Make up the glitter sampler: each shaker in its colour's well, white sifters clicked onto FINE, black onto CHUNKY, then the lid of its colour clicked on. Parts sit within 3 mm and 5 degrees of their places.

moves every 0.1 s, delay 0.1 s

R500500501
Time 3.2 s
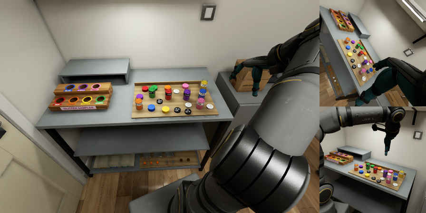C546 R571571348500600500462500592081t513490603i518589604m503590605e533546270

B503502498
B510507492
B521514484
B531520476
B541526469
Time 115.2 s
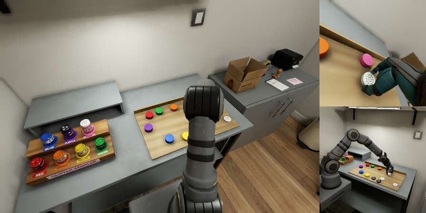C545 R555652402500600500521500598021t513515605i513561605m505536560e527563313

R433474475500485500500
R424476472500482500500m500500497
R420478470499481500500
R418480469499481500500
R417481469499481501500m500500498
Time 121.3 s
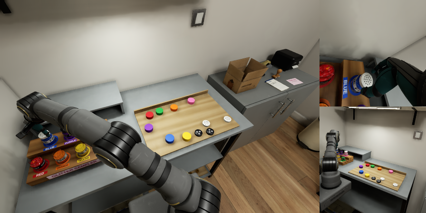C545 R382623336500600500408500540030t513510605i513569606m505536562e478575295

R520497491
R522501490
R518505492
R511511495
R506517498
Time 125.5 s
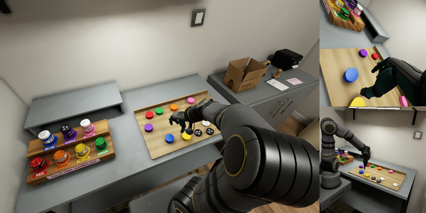C545 R528641354499600500431499572033t513508605i513570606m505536562e534550277

R567515511501506498500
R552519509
R533518506501503499500
R518513504
hold
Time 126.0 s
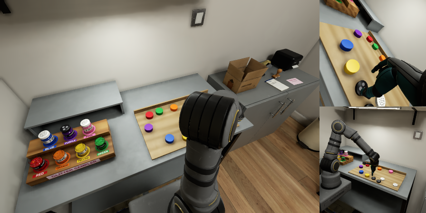C545 R549647357500600500436500577033t513508605i513570606m505536562e523554297

hold
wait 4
R499500500
R499501500
hold
R499501500
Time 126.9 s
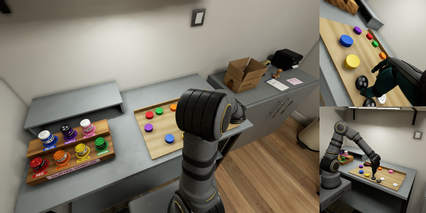C545 R550648357500600500436500577033t513508605i513570606m505536562e522555298

hold
hold
hold
R500510500
R501519500
R501524499
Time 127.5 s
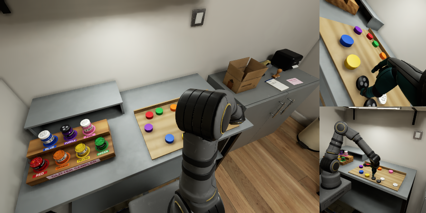C545 R550650357500600500436500577033t513508605i513570606m505536562e522555300

R501521500
hold
R500507500t500503500i500498500
R500502500t500508500i500492500
R500500500t500512500i500489500
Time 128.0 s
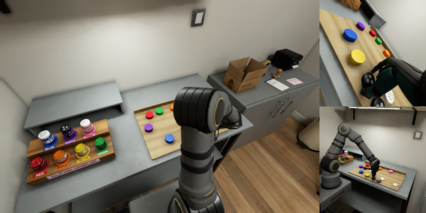C545 R550656357500600500436500577029t513511605i513568606m505536562e522558304

Rt500511500i500488500
Rt500511500i500489500
Rt501502499i501494499
R499498500t501508498i502490497m500500498
R495489500t501513497i502485496m500500497
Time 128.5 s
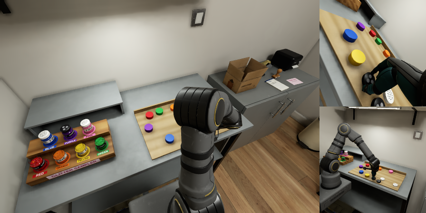C545 R550655357500600500436500577022t513515605i513561606m505536562e522557304

R488477498500499500500t501514497i502487497
R472467495500496500500t501516497i501486497m500500497
R454463491499494500500m500500497
R437467488499491500500
R426472486499490500500
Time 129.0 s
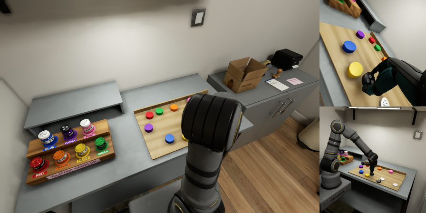C545 R539645355500600499433501574021t513516605i512561605m505536557e527551285

R420479486500490500500m500500497
R417483486501490500500
R415487485501490500500
R414490484501490501500
R414492483500489501500m500501499
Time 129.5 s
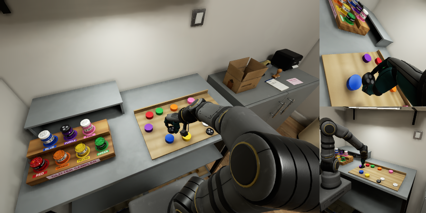C545 R509639350501600500424501564021t513516605i512561605m505536554e539551269

R414493483500489501500
R414492483500489501500
R414492483500490501500
R413490483500490501500
R413490483499490501500
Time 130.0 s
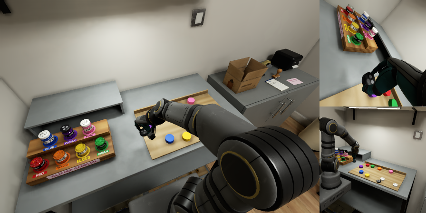C545 R477636344501600500416500554021t513516605i512561605m505537553e534550273

R414489483499489501500
R415488484499489501500
R421489485500490501500
R429491486500491501500
R443499489500493501500
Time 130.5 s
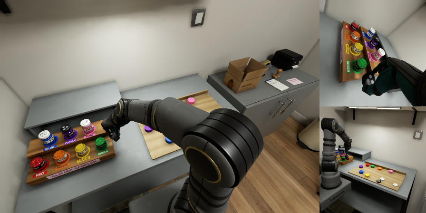C545 R447632338501600500409500542021t513516605i512561605m505537553e521550279

R458505492
R475507495500497501500
R487505498
hold
hold
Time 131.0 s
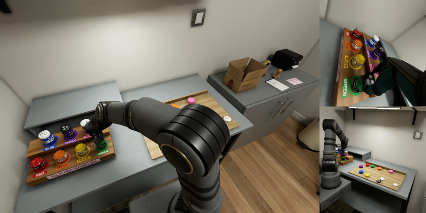C545 R436633336500600500407500538021t513516605i512561605m505537553e514551282

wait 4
R501499501
hold
hold
R502500501
R502501501
R502503501
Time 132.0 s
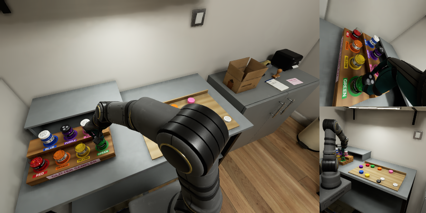C545 R436633336500600500407500538021t513516605i512561605m505537553e514551282

R501505501
R501507501
R501508501
R501507501
hold
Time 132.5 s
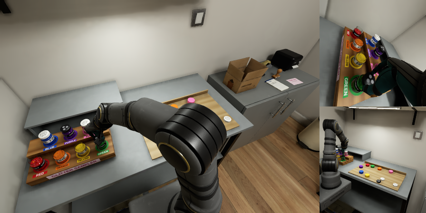C545 R436636336500600500407500538021t513516605i512561605m505537553e513552283

hold
Rt500515497
hold
hold
hold
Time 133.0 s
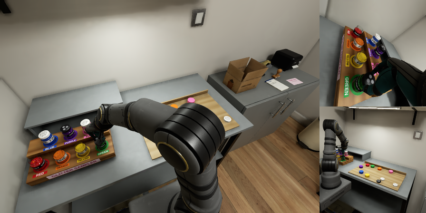C545 R436636336500600500407500538021t512516605i512561605m505537553e513552283

Rt500510498i501491498
Rt500502500i500498500
Rt500499500i500501500
Rt500499500i500501500
Rt500498500i500502500
Rt500498500i500502500
Rt500495500i500505500m500500502
Rt501497500m500500505
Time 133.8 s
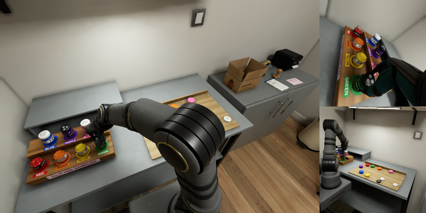C545 R436636336500600500407500538027t512512605i512565605m505537554e513552283

Ri501503500
Rt501500500m500500505
R500497500t500499500i500501500m500500504
R500490500i500501500m500499504
R501485500
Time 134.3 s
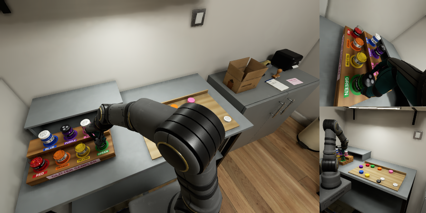C545 R436636336500600500407500538030t513510605i513569605m505537561e513552283

R504484499
R509488498
R517494495
R522500493
R520504493
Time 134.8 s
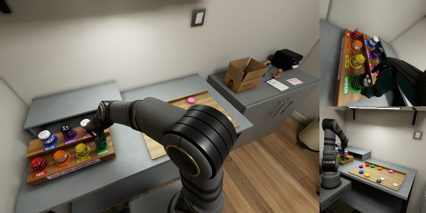C545 R440632334500600500407499538030t513510605i513569605m505536562e518551280

R515507495
R508511498
R504514500
R502515501
R501516501499500499500
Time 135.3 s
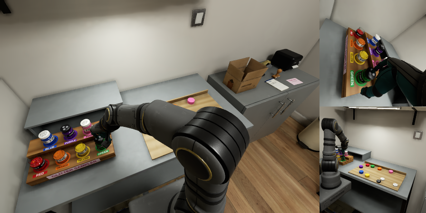C545 R443634333498600501407498538031t513510605i513569605m505536562e520550279

R501516501
hold
hold
hold
R501504501
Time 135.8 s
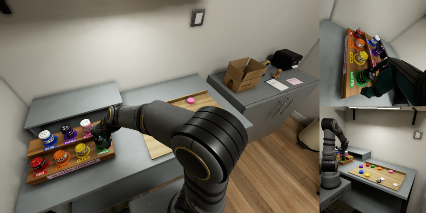C545 R442632334496600501407496537030t513510605i513569605m505536562e519548281

R503494501t500498500i499503501
R513489505
R527486510499501497500
R548489516500503498500
R564497521500504499500i500499500
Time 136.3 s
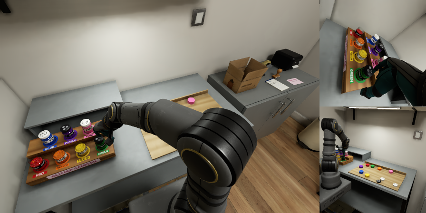C545 R449631335500600500408500538033t512508605i512572606m505536562e524550278

R576504526500506499500
R581508527499506500500
R583509528499506500500
R584510528500506500500e518501495
R584510528500506499500e513501499
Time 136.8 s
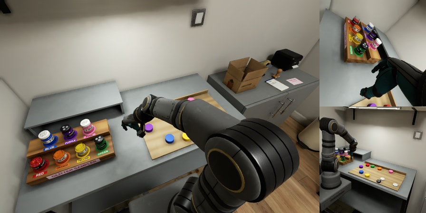C545 R478633345499600500411500545033t512508605i512571606m505536562e533550274

R584511528500507499500
R584510528500507499500
R585510528500507499500
R585510528500507499500
R585510528500506499500
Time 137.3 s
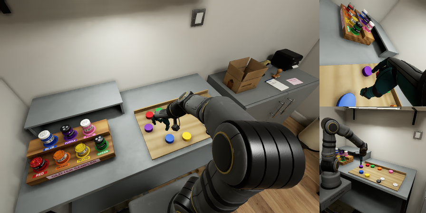C545 R509637355500600500415500553033t512508605i512571606m505536562e532550277

R585511529500506499500
R585511529500506499500
R585511529501507499500
R584511528501507500500
R579512527501506500500
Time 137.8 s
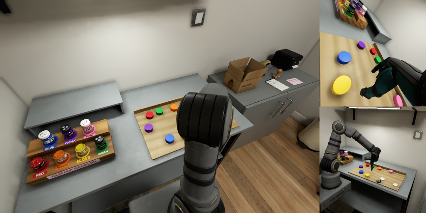C545 R540641365500600500420500559033t512508605i512571606m505536562e521555299

R573513524500506500500
R559517519
R545519514500504500500
R528516509
hold
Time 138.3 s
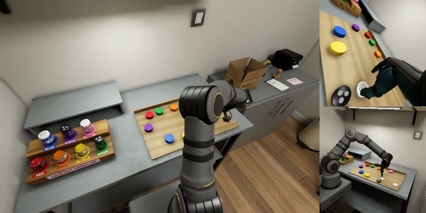C545 R561645373500600499423500563033t512508605i512571606m505536562e528564317

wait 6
R499499500
hold
hold
R499500500
hold
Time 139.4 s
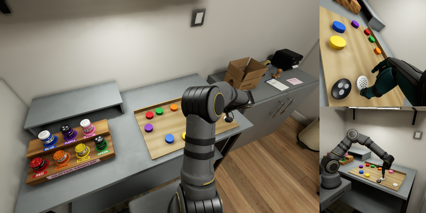C545 R563648372500600500424500564033t512508605i512571606m505536562e529567317

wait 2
R501511500e498506506
R501521500
R501525499
R501522500
R500513500
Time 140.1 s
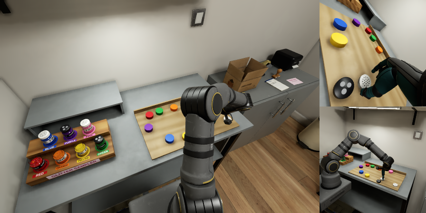C545 R563653372500600500424500564033t512508605i512571606m505536562e529569320

Rt500502500i500499500
Rt500507500i500493500
Rt500511500i500490500
R500499500t500511500i500489500
Rt500511500i501487500
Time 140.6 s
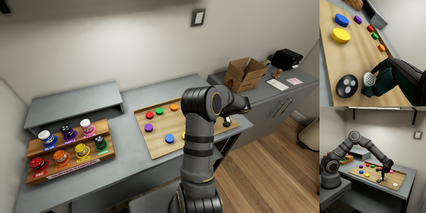C545 R563655372500600500424500564023t512515605i512564606m505536562e529570320

Rt500501499i501495499
R499498500t501506498i502491497m500500498
R493490498t501512497i502487496m500500497
R483480496500499500500t502515497i502487497
R464473490500497500500m500500497
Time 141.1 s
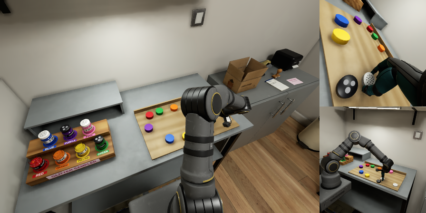C545 R563654372500600500424500565021t512515604i513561605m505536560e528568319

R445472484500495500500m500500497
R429475478500493500500i501487497e475464446
R420479475500493500500m500500497
R415482473499492500500
R413484473499492500500
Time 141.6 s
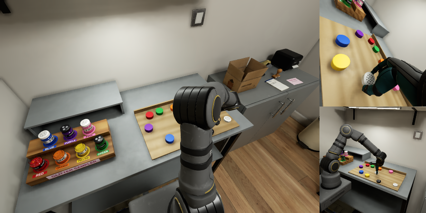C545 R541645366501600500420500560021t513516604i513561605m505536556e520556299

R412485472499492501500m500500498
R412485473500492501500
R412486473500492501500
R412485473500492501500
R412485473500492500500m500501499
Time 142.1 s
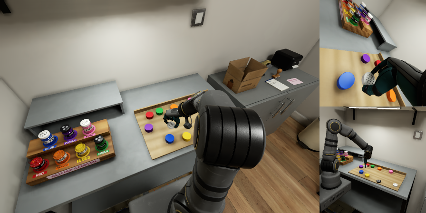C545 R509639356501600500414501551021t513516604i513561605m506536554e530550279

R412485473500492500500
R412486473500492501500
R412487473500492501500
R412487473500492501500
R412488472500492501500
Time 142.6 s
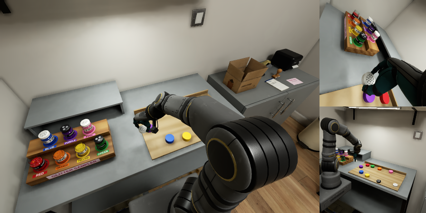C545 R476634346501600500409501542021t513516604i513561605m505537553e530550277

R412488473500492501500
R412489472500492501500
R412490473499492501500
R413492473499492501500
R418495475500493501500
